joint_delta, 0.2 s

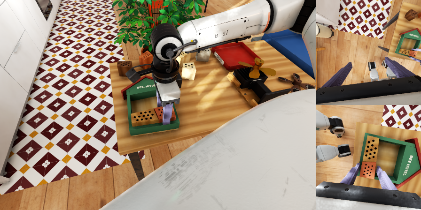R joints 97 56 -107 121 -92 79 -5, 379 -232 828, -1 0 -100, 94 -35 0, 65. L joints 127 30 -100 83 -60 103 -127, 461 158 1112, 0 0 -100, 0 -100 0, 128. Torso joints 305. Base. Head -34 52. Camera 132 -42 1267, 51 -35 -79, -56 -83 0

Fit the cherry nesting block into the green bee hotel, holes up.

R525504512505528521497500 L499501500503499498501500 T502 B500500500
